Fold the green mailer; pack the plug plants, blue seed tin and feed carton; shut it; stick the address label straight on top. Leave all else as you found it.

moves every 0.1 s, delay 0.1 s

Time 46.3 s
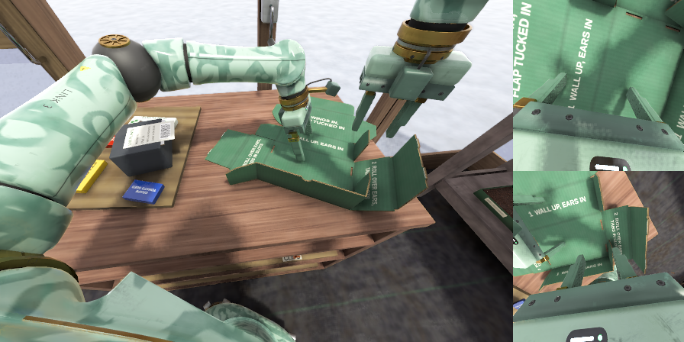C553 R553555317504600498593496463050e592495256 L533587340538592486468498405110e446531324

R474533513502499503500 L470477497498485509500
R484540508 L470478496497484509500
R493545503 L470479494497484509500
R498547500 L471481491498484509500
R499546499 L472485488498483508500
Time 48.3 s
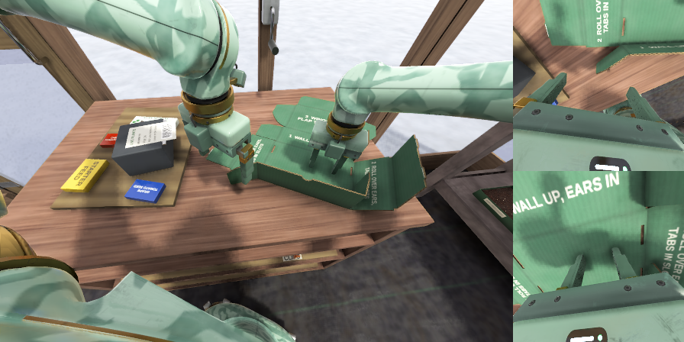C553 R544591323500600501593500464050e589516270 L482569305500600501581500442110e412499309

L500500501499500500500
hold
hold
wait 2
L502501502
hold
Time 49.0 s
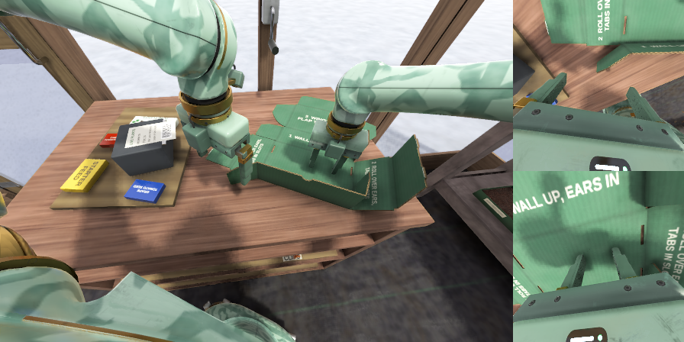C553 R544591322500600500593500464050e589516270 L482569305500600500581500442110e412499309

L501501502
hold
hold
R499511500 L502503501501493499460
R499510501 L504506501502485499460
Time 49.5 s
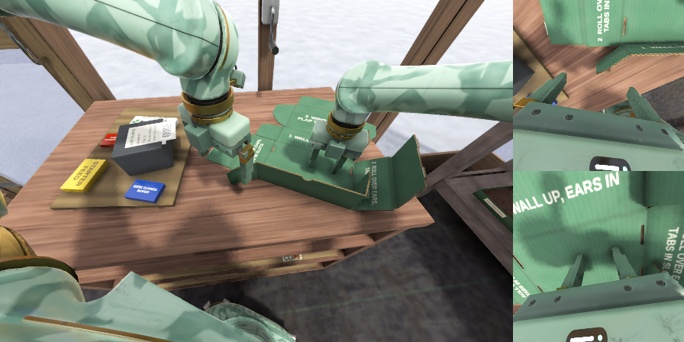C553 R544591322500600500593500464050e589516270 L482570305500600500582500443110e412499309

L504509501502483499460
R499510501 L504513501502486499462e505504505
L500526503501491498500e500520511
L496536507501497498500e494528513
L491533515501500496500
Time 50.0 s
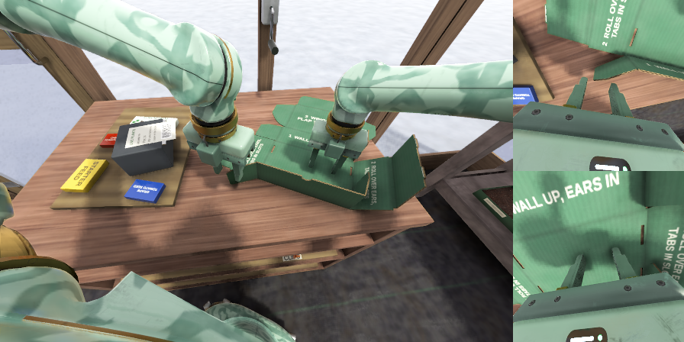C553 R544591323500600500593500464050e588516270 L483579306502600503593499464040e414502312

L489523523501501493500
L493514529499501490500
L500508532497501488500
L511505531497501489500
L521503527497500491500
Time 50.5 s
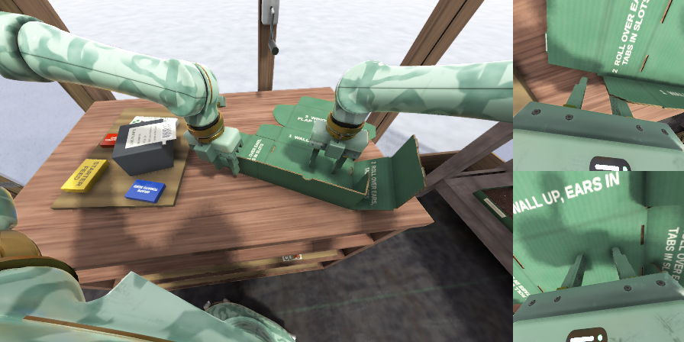C553 R544592323500600500593500464050e589516270 L481588319518598502592484463040e402517312

L530501520496500495500
L533501513495500499500
L534501503494500502500
L532502496494500505500
L526503489495500509500
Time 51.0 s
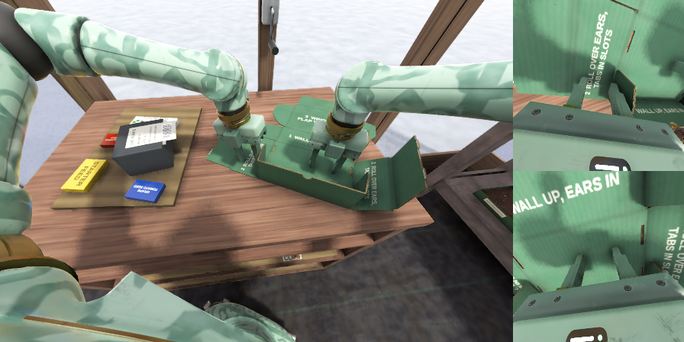C553 R544592323500600500593500464050e589516270 L497589326522597492591477465040e414519318

L521503485496500511500
L515503482499500510500
L511504483501500507500
L506503489501500504500
L500501499
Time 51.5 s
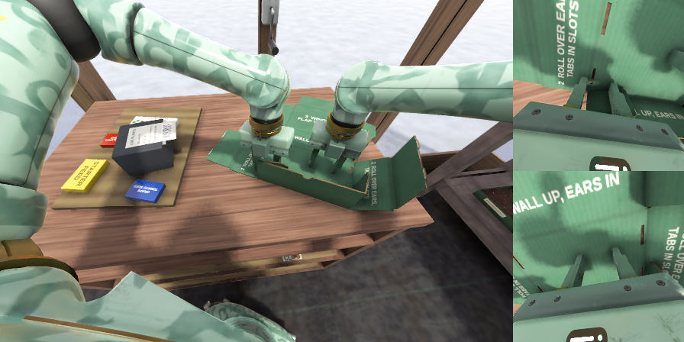C553 R544592323500600500593500464050e588516270 L506590317505599489593491465040e434514322

L487498516502500500500
L475495531505500499500
L471494537506500500500
L475494539506501501500
L488496542
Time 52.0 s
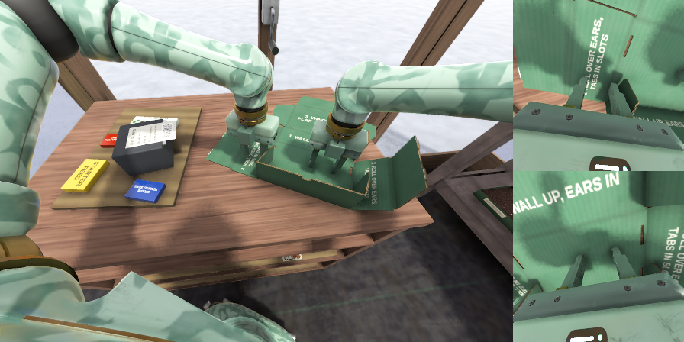C553 R544592323500600500593500464050e589516270 L496588329505600496593494464040e427514320

L501498546501500499500
L511500548e520508506
L516501548500500499500e527508506
L518502547500500499500
L517502544500500498500
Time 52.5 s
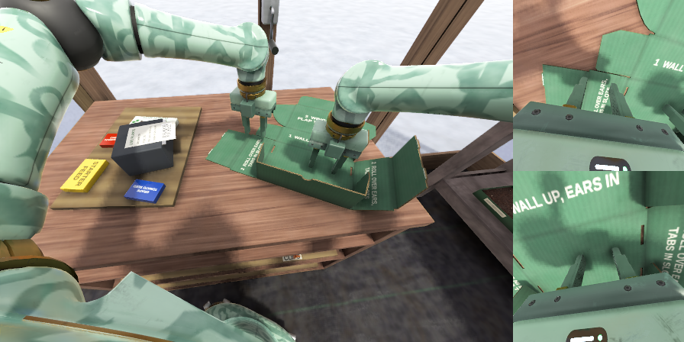C553 R544591323500600500593500464050e588516270 L499587354506600497593493464040e431517322

L511502528
hold
L502501502
hold
L501502501
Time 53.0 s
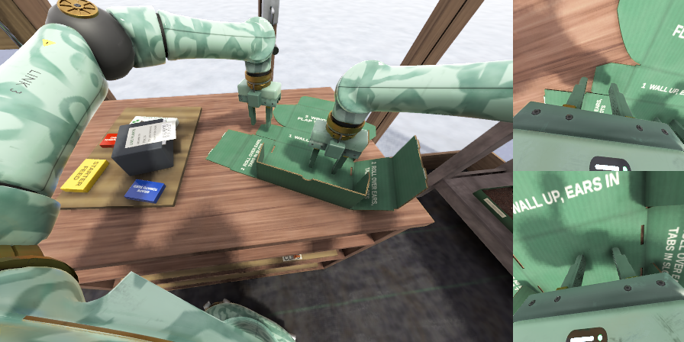C553 R544591323500600500593500464050e589516270 L502587363508600497593491464040e440521324

L502506501
L503510501
L502512501
L501512500
L501509500
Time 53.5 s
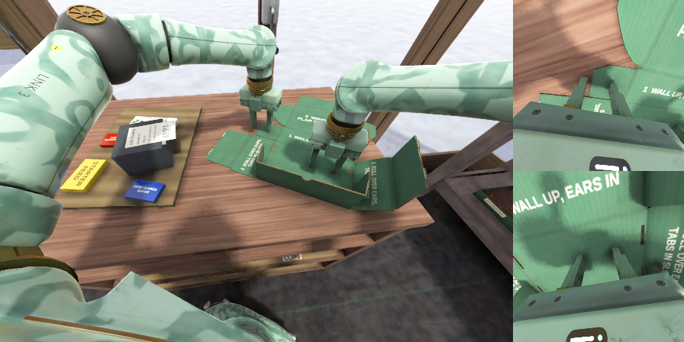C553 R544591323500600500593500464050e588516270 L503591363508600497593492464040e441523324

L502505500
L506504499
L510504497
L509503498499500499500
L505502499
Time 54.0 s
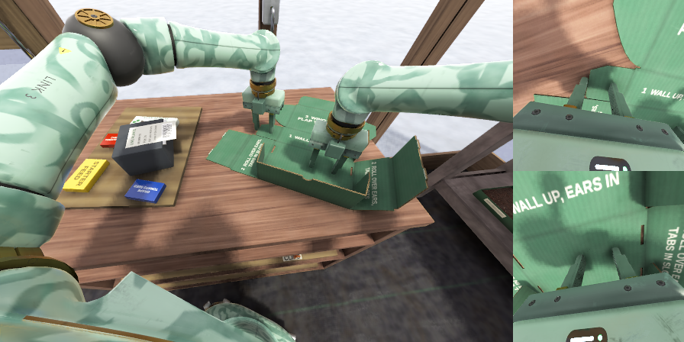C553 R544591323500600500593500464050e589516270 L505592362507600497593492464041e443524324

L503500500
L504496500
L504492500
L505488499
L507486498
